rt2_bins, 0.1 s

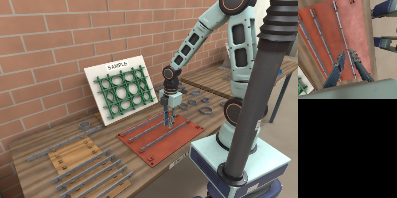R 327 128 90, 0 0 -100, -96 -29 0, 21. Base. Camera -333 542 650, 80 -37 -48, -42 -91 0

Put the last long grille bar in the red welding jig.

0 128 128 128 128 128 128 216 128 130 129
